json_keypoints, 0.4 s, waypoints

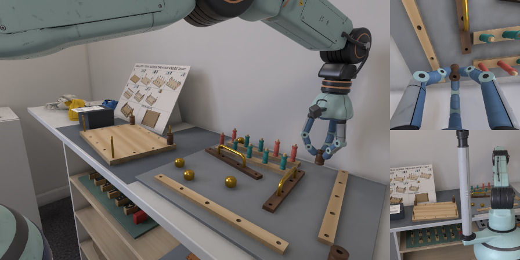R 640 -228 75, 0 0 -100, 58 81 0, 16, tips 0 -17 146, 14 8 146, -13 8 146. Base. Camera 33 -362 284, 69 66 -30, 70 -71 3
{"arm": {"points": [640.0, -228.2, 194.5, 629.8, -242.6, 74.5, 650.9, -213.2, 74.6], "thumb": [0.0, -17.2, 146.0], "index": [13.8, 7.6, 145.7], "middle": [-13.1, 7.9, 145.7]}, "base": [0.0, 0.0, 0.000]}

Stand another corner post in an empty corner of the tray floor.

{"arm": {"points": [620.5, -187.8, 236.9, 614.7, -196.1, 116.8, 627.1, -178.8, 116.9], "thumb": [0.0, -7.2, 141.1], "index": [0.8, 0.7, 138.9], "middle": [-0.4, 0.6, 138.1]}, "base": [-0.2, -0.2, 0.000]}
